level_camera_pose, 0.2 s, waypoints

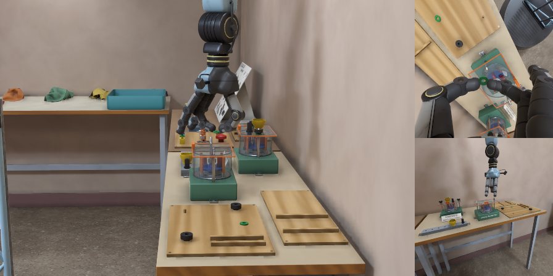R 27 298 1562, -1 100 -1, -83 0 56, 12, tips 0 -19 158, 30 100 174, 0 16 160, -30 107 171. Camera 484, 0 20 98, 100 0 0
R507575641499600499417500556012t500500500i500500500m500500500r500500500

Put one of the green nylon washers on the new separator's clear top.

R505577656499600499415500552000t500503499m500496498r500504497
